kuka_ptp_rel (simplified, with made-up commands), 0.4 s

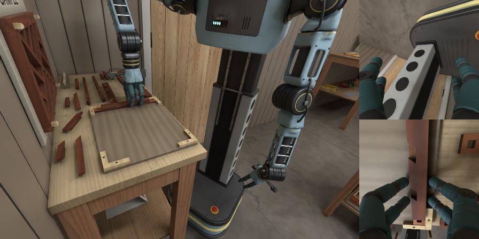R joints -57 125 20 127 -102 42 1, 346 -257 898, 3 6 -100, -42 -90 -7, 30, tips 19 -23 130, 19 23 131, -19 23 131, -19 -23 131. L joints 4 8 -39 6 -110 47 -49, 26 232 518, -51 -32 -80, 84 -37 -39, 112, tips 19 66 131, 19 -66 131, -19 -66 131, -19 66 131. Torso joints 778. Base. Camera 774 263 1220, -70 -48 -52, -59 80 6

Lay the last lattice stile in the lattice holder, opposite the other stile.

R: PTP_REL {A1 4.09, A2 -1.56, A3 -0.80, A4 1.77, A5 2.51, A6 2.22, A7 -1.99}
R: GRIP(32.0)
R: SET_thumb({thumb_x 0.0, thumb_y -0.9, thumb_z 1.0})
R: SET_index({index_x 0.0, index_y 1.1, index_z 0.1})
R: SET_middle({middle_x 0.0, middle_y 1.1, middle_z 0.1})
